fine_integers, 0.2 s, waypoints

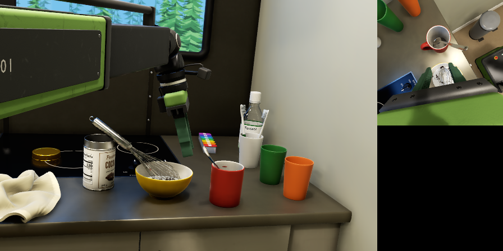R 497 728 127, 27 -8 -96, -28 -96 0, 51. Camera 227 -241 416, 26 94 -23, 97 -25 8
49668,72757,12727,30357,-4403,4421,5105

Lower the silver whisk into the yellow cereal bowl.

52957,73361,14010,30329,-2187,6637,5105
